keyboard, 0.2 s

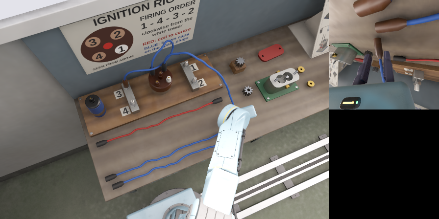R 276 884 301, 27 89 38, -91 36 -20, 29. Base. Camera 939, 2 94 35, 100 -2 0

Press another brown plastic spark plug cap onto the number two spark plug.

> d5 f14 w7 i1 q1
